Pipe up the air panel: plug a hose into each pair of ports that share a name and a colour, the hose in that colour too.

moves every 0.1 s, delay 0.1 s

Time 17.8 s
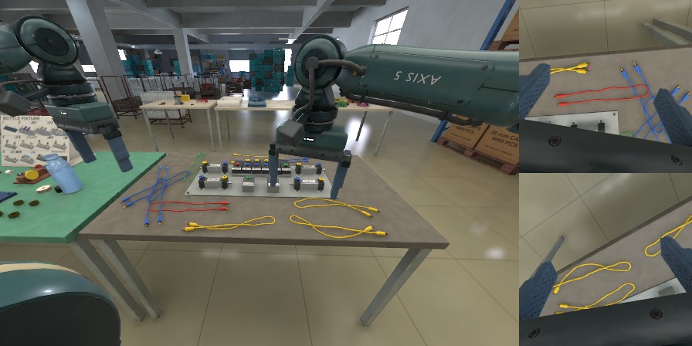C531 R520552322500600500406500535110e580509277 L415545336500600501406500535110e380508272 E520531

hold
B503501502
B512504508
B523508515
B534511523
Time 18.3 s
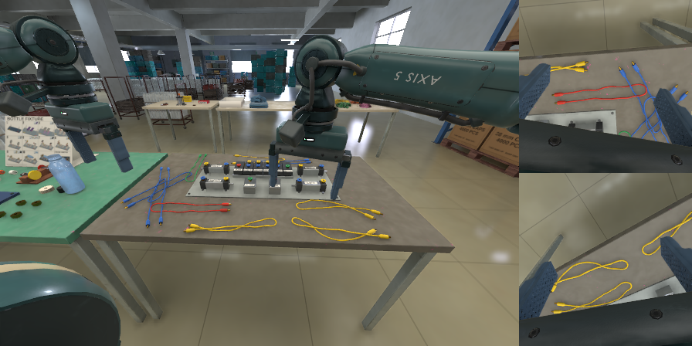C531 R520552322500600501406500535110e580509278 L415544336500600501406500535110e379508272 E520531

B544514529
B552517534
B557520538
B560522540
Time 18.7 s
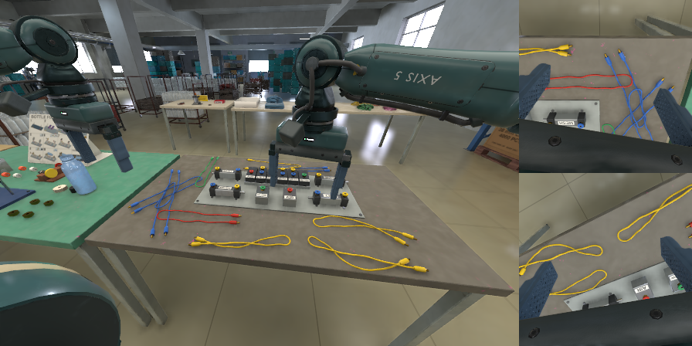C531 R520552322500600500406500535110e580509277 L415545336500600501406500535110e379508272 E520531

B561522541
B559521540
B556519537
B550517533
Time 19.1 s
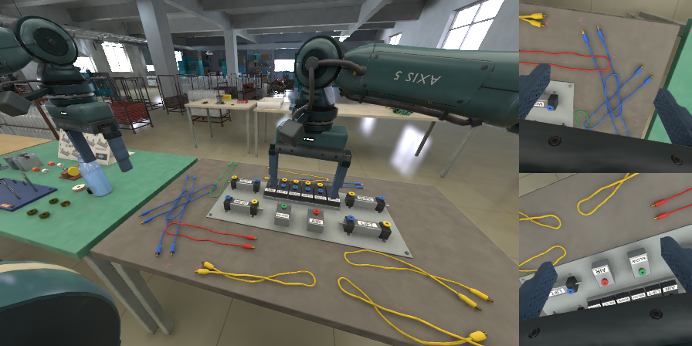C531 R520553322500600500406500535110e580509277 L415545336500600501406500535110e380508272 E520531

B542515529
B533512523
B522507515
B510503507
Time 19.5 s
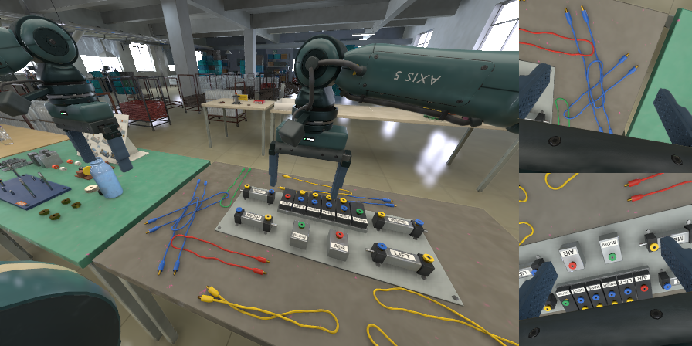C531 R520553322500600500406500535110e580509277 L415545336500600500406500535110e380508271 E520531

hold
hold
hold
hold
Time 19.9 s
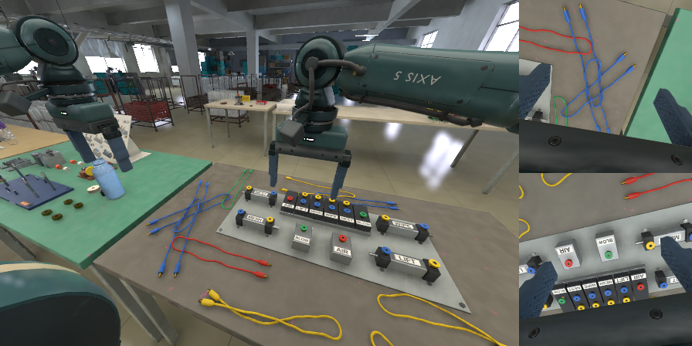C531 R520552322500600500406500535110e580509277 L415545336500600501406500535110e380508272 E520531

hold
hold
E496502
E476509
E449520
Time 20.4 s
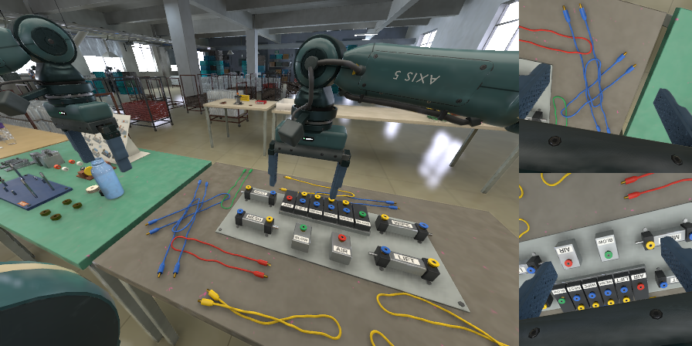C532 R517552322500600500405500532110e579508279 L412544334500600501406500533110e378508269 E519532

E428528
E426529
E447521
hold
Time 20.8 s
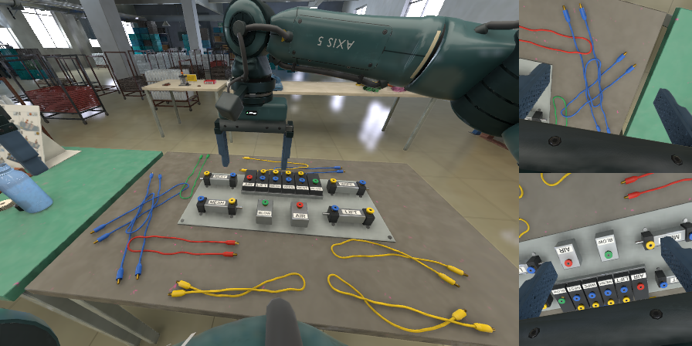C538 R490550325500600500400500504110e561506301 L385542306500600501400500505110e372506234 E502538

hold
hold
hold
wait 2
R514499498501500500500 L496515500503496501460
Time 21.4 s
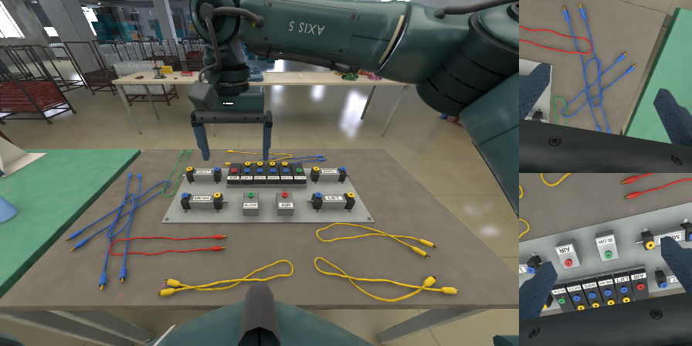C539 R486549325500600500400500500110e558506304 L383542302500600501400500501110e372505229 E500539

R528498496502500500500 L493531501506492501460
R539497494503500500500 L494542506509490502460
R546496493503500500500 L495547511510489503460
R550496493503500500500 L497549517510489502460
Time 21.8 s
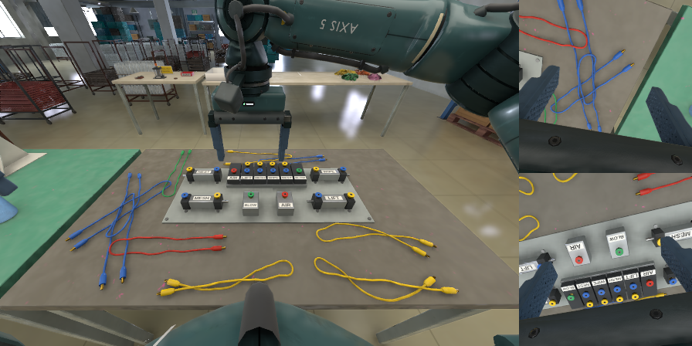C539 R499549323500600504400500500110e575505301 L380556303497599511401498488084e368515224 E500539

R550496493504500500500e548500482 L500547523509490502460
R549496493504500499500 L504545529508491502460
R549497493503500499500 L507541533507492502460
R548497493503500500500 L510536537506493502468
